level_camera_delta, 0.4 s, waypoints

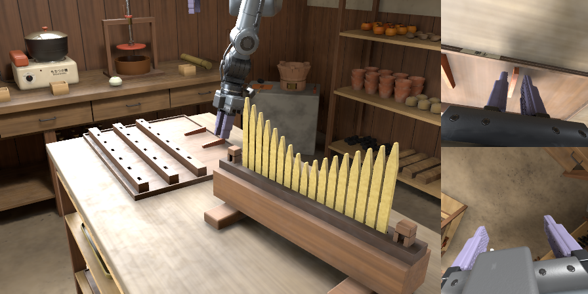R -137 183 2275, 0 100 0, 24 0 97, 94. L 1 453 1187, -22 97 -14, 53 0 -85, 24. Base. Camera 1376, 0 39 92, 100 1 0

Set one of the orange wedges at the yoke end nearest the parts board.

R500500500 L501517500500500500492 B500500500
